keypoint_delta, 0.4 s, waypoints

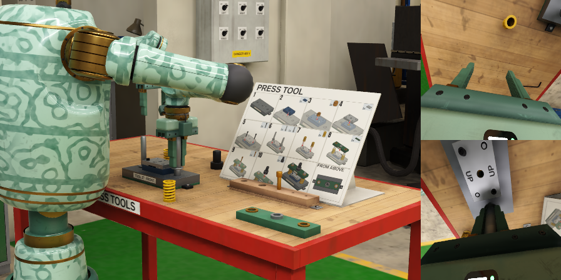R -90 374 1731, -1 100 -1, 73 1 68, 19. L -180 280 2082, -1 100 0, -73 0 -69, 72. Base. Camera 439, 0 18 98, 100 0 0

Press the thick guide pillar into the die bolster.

R500502500514501512487501487 L500500500 B500500500
